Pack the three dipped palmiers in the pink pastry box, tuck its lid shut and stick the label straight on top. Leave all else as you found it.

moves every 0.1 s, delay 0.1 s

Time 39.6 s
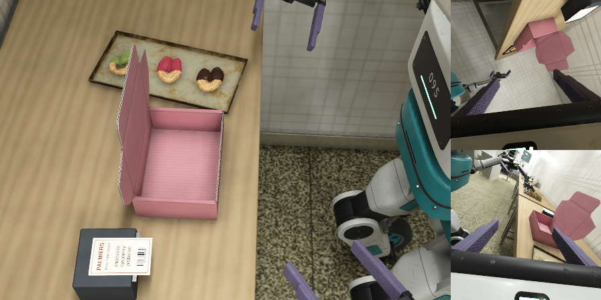C556 R534735483478519404407467516128e623733539 L539722345455520587412473460128e627755303

hold
R500498500 L500497500
R500491500e500491500 L500491500e500491500
R500483500e500482500 L500483500e500482500
R500477500e500478500 L500477500e499478499
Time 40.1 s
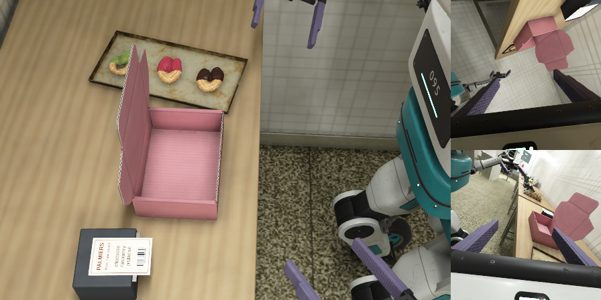C556 R534731483478519404407467515128e623729539 L539717345455520587412473460128e626751303

R500475500e500479501 L500475500e498478498
R500476500e500479500 L500476500e499479498
R500480500e500480500 L500480500e500480500
R500481500e500480500 L500481500e501481501
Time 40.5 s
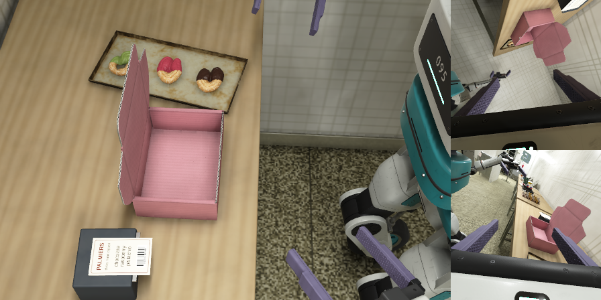C556 R534721483478519404407467515128e622720539 L539707345455520587412473460128e626742302

R500481500e500480500 L500482500e501481501
R500485500e501482499 L500486500e502482503
Re501489499 L500493500e502489504
hold
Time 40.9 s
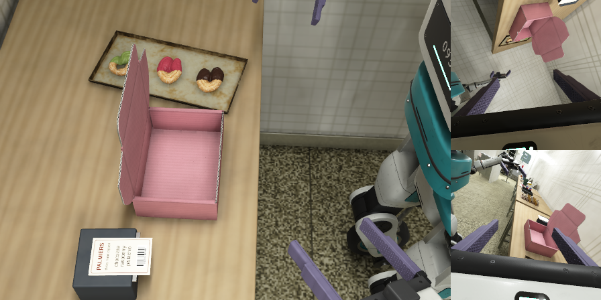C556 R534715483478519404407467515128e623712539 L540701345455520587412473460128e627734303

hold
R500499500
hold
hold
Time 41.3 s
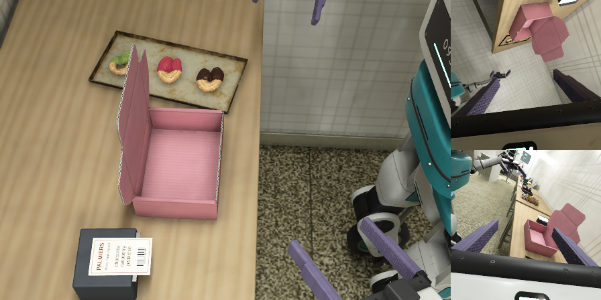C556 R534715483478519404407467516128e623713538 L540701345455520587412473460128e627735303

B509500496
B523500489
B537499483
B541499481
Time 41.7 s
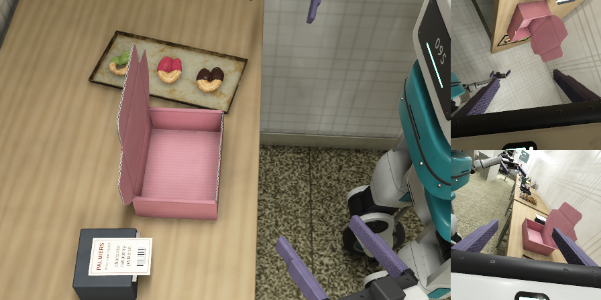C556 R527715485475519405407467518128e618713538 L529701347457520588411473463128e615735303

B535500484
B520500490
hold
hold
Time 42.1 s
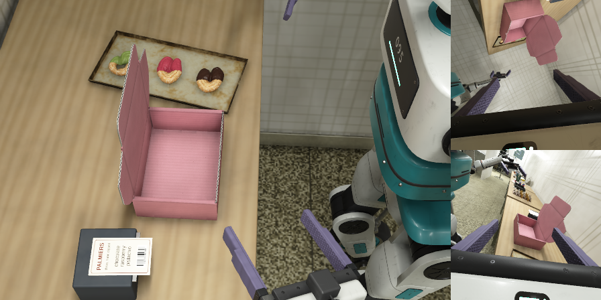C556 R519715488472519406408468521128e611713538 L516701350460520590410474466128e600734303

hold
hold
hold
L500500500
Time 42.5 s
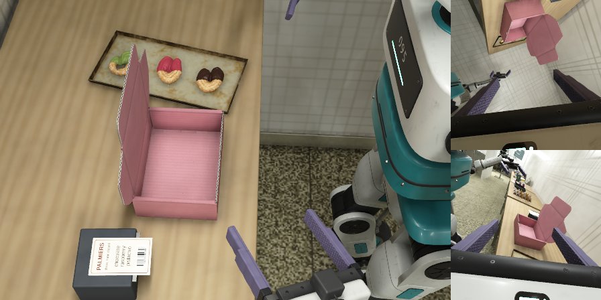C556 R520715488472519406408467521128e612713538 L517701350460520589410473466128e601735303

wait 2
R496502499494505501500 L499501500510500495497
R492504498488511501500 L498501500520500489493
R486508497487516500500 L495501501525500485500
R480512496488520499497 L491500502527499483489
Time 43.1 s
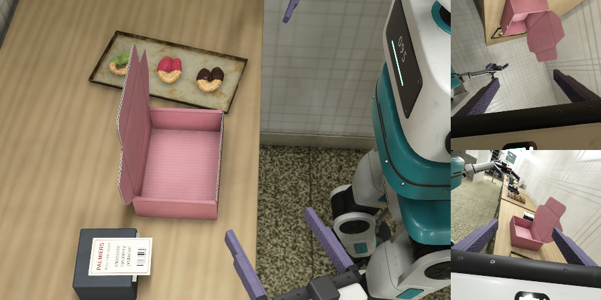C556 R517716488461508408411470535128e617720531 L516701350461507592408491462126e603738308

R476516495490521497500 L488499502528498481500
R475517495493520497496 L485498503527497480496
R475516495495519497500 L482498504526497479500
R477515495496518496500 L480497505526497479496
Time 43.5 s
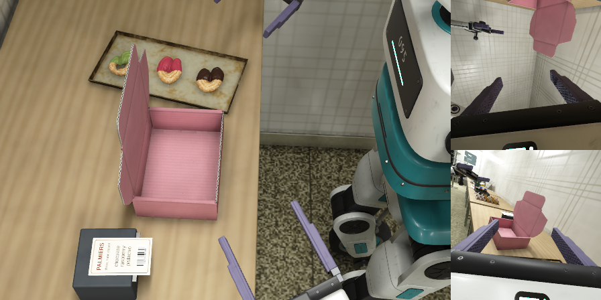C556 R507723485436498424426479563124e624729520 L510701351457481588413533464113e605743316

R479513495497517496500 L479497505526496479500
R480510496498516497500 L478496505525497478496
R482508497499515497500e507499496 L477495505525497478500
R484506498499515496497e506496501 L477496505525497478497
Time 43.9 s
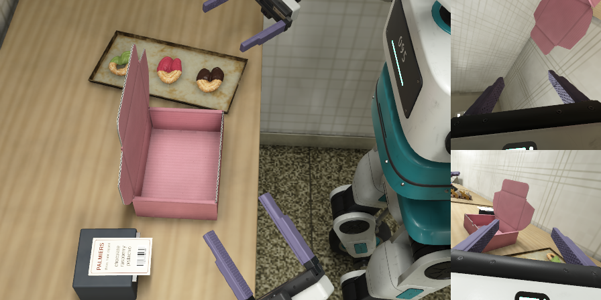C556 R497728483418499442443486581124e627731516 L501699353444465575432571482105e608745323

R486504499498515497500e504494505 L477497504525498478500
R487502499498515497500e500489515 L477498503525498478496
R489502499498514496500e493476531 L477499503525498478500
R491499500497513497500e479459549 L477502502525497478497
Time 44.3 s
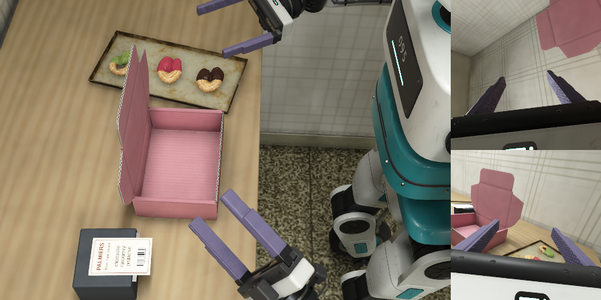C556 R491730483407502462462491592121e627725523 L490698355429461559460591512098e610746324

R493500501497512496500e466452552 L478505501524497477500
R494506503498513494500e463462539 L479507501524498477496
R495509504499513492500e467477523 L480510500524498477500
R497513504499511489497e472487513 L480513500524497476496
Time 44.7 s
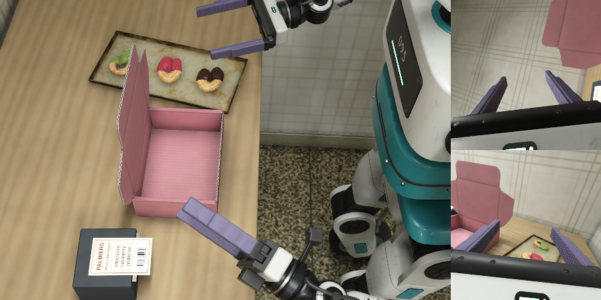C556 R488732483402508480480496598121e613710539 L481700356415469543491588546091e609739310

R499519503500509486500 L481518500522496475500
R501524501501507483496 L483524499521496474496
R503528500503504481500 L485529499519496472500
R504530500503502481500 L487531500517496471496
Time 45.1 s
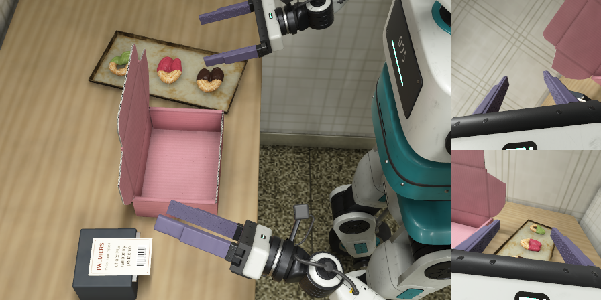C556 R488740484405530493492499600119e602706543 L473709356405491531518565573083e594719288

R505528500503499481500 L490532500515496470500
R506525500503497481500 L494532501513497469497
R507521500503496483500 L498528502511498469500
R507516499502496485500 L502522502509499470497
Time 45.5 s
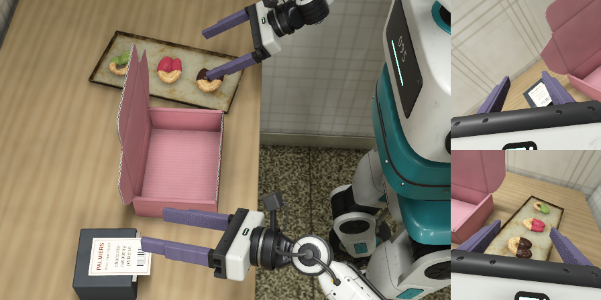C556 R491752484417555494490496599117e594702545 L469723357408528527536535586076e581707283

R506511499500496487500 L505512502507501473500
R504507499500496490500 L506503503506503478500
R503505500500496492500 L506496504505504483500
R502503500499497493500 L506493503504504487497
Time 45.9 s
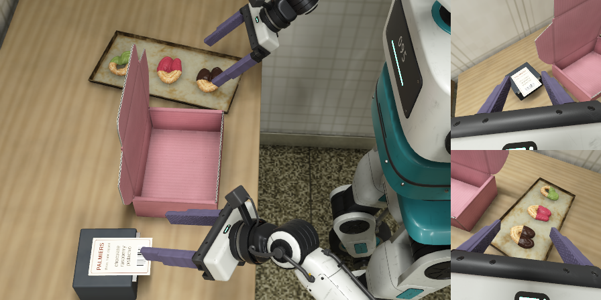C556 R493757484428569490483497599117e591698546 L471727357424556533546511588073e573699282

R502502499499498494500 L506491503503504490500
R502501499499498496500 L505490503503504493500
R501500500499499498500 L503493502502502496500
hold
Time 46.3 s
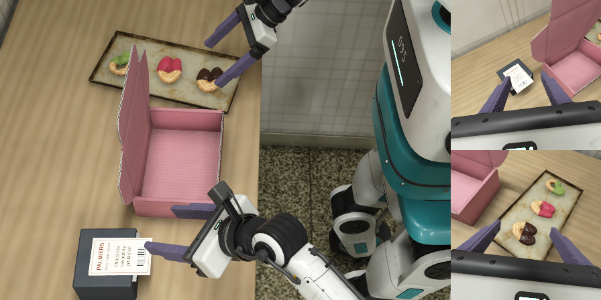C556 R494757484434574487480500598117e589696546 L473723358434564540552501585070e571696282

hold
hold
R492509498500501500476
R484519497500503500472
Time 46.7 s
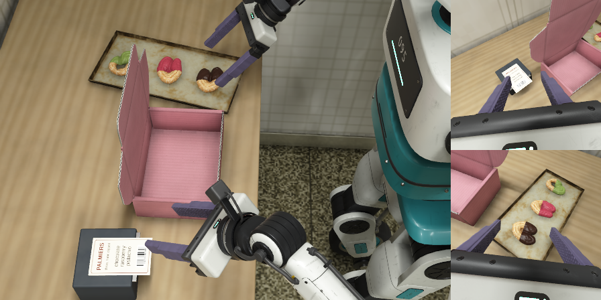C556 R493758484434574487480500598117e589699545 L473723358435564540552500585070e571696282

R486521497
R492518499500501500500
R496516499500501500500
R497515499
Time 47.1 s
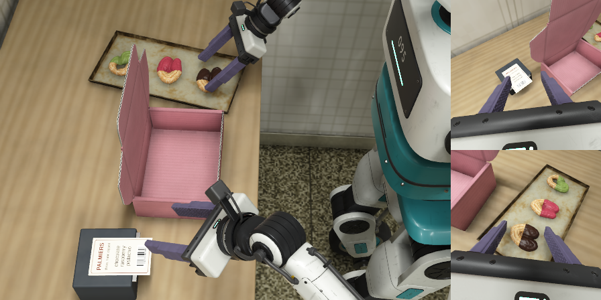C556 R488766483434574489483500599089e587708541 L473723358435564540552500585070e571697282

R498510500
hold
hold
hold
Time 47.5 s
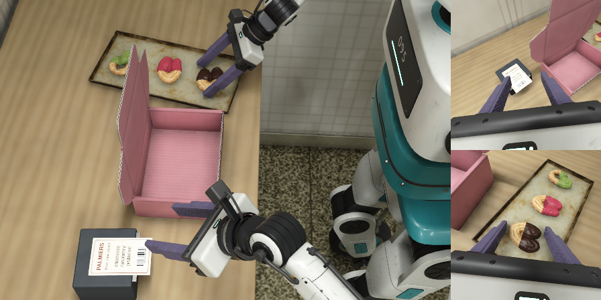C556 R487770482434574489483500599089e586710541 L473723358435564540552500585070e571697282

R500500500500500500496
hold
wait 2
R500500500500500500496
hold
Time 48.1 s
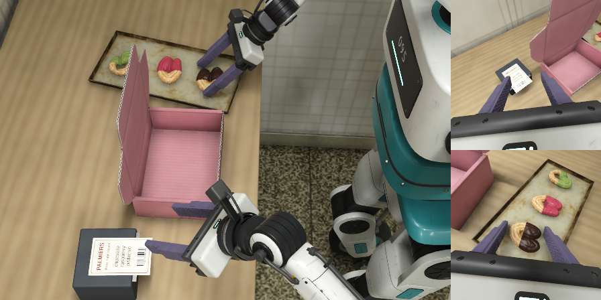C556 R488770482434574489483500599081e587710541 L473723358435564540552500585070e571697282

R500500500500500500496
hold
R500500500500500500496
hold
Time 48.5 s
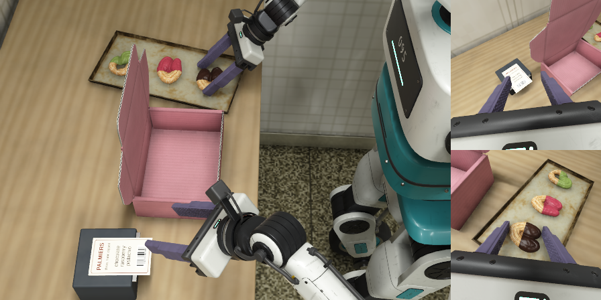C556 R488770482434574489483500599076e587710541 L473723358435564540552500585070e571697282

R500499500500500500496
hold
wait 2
R502484500
R503467500
